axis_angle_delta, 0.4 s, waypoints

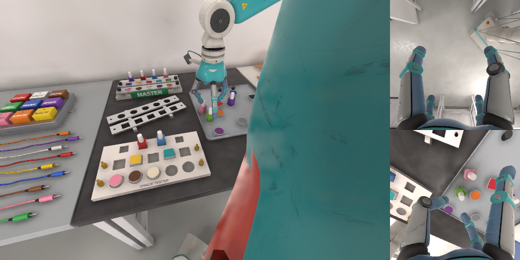R 283 -450 101, 0 0 -100, -82 -58 0, 36, tips 0 -25 123, 93 0 111, 0 25 123, -96 0 108. L 349 442 527, 0 0 -100, 0 -100 0, 126, tips 0 73 123, 73 0 123, 0 -73 123, -73 0 123. Base. Head -60 45. Camera 117 -71 376, 35 -61 -71, -87 -50 0

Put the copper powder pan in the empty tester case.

right position: -2.0 -5.9 -3.6; rotation: 0.34 -0.50 -0.79 0.8; gripper: 3.7; thumb: 0.0 0.0 0.0; index: 0.3 0.0 -0.3; middle: 0.0 0.0 0.0; ring: 0.0 0.0 0.0
left position: 0.0 0.0 0.0
base: 0.0 0.0 0.0
